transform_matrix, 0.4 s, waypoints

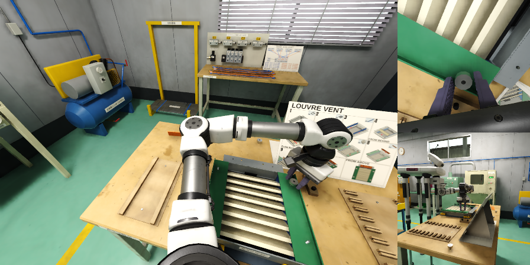R 545 -347 85, 0 0 -100, 89 46 0, 33. Base. Head 0 39. Camera 256 0 546, 78 0 -63, 0 -100 0
matrix: -0.458 0.889 0.003 0.545 0.889 0.458 -0.001 -0.347 -0.003 0.003 -1.000 0.085; gripper: 0.033
base: 0.000 0.000 0.000
head: -0.001 0.681

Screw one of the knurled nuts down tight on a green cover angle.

matrix: -0.994 0.109 0.003 0.545 0.109 0.994 0.002 -0.346 -0.003 0.003 -1.000 0.085
